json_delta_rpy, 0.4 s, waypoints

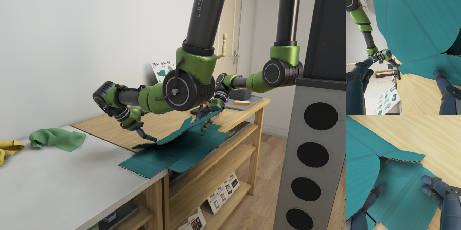R 389 -227 22, 45 38 -81, 71 -70 7, 76, tips 0 -47 146, 12 46 146, -12 46 147. L 418 44 104, -38 -87 -32, 16 28 -95, 126, tips 0 72 145, 12 -71 147, -12 -71 147. Base. Camera -169 694 436, 59 -74 -32, -79 -62 -1

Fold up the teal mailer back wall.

{"right": {"position": {"x": -1.3, "y": 1.2, "z": -9.8}, "rotation": {"roll": -0.4, "pitch": 0.6, "yaw": -0.6}, "thumb": {"thumb_x": 0.0, "thumb_y": 0.2, "thumb_z": 0.3}, "index": {"index_x": 0.0, "index_y": 0.4, "index_z": 0.0}, "middle": {"middle_x": 0.0, "middle_y": -0.9, "middle_z": 0.5}}, "left": {"position": {"x": -3.6, "y": 1.1, "z": -8.6}, "rotation": {"roll": 0.1, "pitch": 1.7, "yaw": 0.4}, "thumb": {"thumb_x": 0.0, "thumb_y": 27.7, "thumb_z": -15.9}, "index": {"index_x": 0.0, "index_y": -0.1, "index_z": -0.4}, "middle": {"middle_x": 0.0, "middle_y": -0.1, "middle_z": -0.4}}, "base": {"forward": -0.1, "left": 0.2, "turn_left": 0.0}}
